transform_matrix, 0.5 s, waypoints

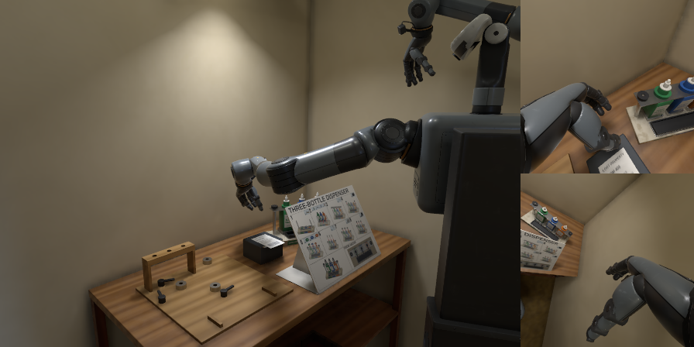R 387 117 691, -7 -39 -92, 89 39 -23, 96, tips 17 -13 122, 29 106 123, 6 107 125, -18 107 121. L 375 698 188, 22 -42 -88, -69 -71 16, 49, tips 17 -14 124, 27 -80 125, 6 -80 125, -13 -40 67. Base. Camera -967 267 653, 93 29 -23, 29 -96 -1
right matrix: -0.449 0.891 -0.067 0.387 0.833 0.390 -0.393 0.117 -0.324 -0.232 -0.917 0.691; gripper: 0.096; thumb: 0.017 -0.013 0.122; index: 0.029 0.106 0.123; middle: 0.006 0.107 0.125; ring: -0.018 0.107 0.121
left matrix: 0.691 -0.687 0.225 0.375 -0.570 -0.709 -0.416 0.698 0.445 0.159 -0.881 0.188; gripper: 0.049; thumb: 0.017 -0.014 0.124; index: 0.027 -0.080 0.125; middle: 0.006 -0.080 0.125; ring: -0.013 -0.040 0.067
base: 0.000 0.000 0.000

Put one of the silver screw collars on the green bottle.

right matrix: -0.449 0.891 -0.066 0.387 0.833 0.390 -0.393 0.117 -0.324 -0.231 -0.917 0.691; index: 0.029 0.106 0.124
left matrix: 0.849 -0.525 0.066 0.233 -0.518 -0.850 -0.094 0.804 0.106 0.045 -0.993 0.110; thumb: 0.016 -0.014 0.123; index: 0.027 -0.080 0.124; middle: 0.006 -0.079 0.125; ring: -0.013 -0.040 0.066
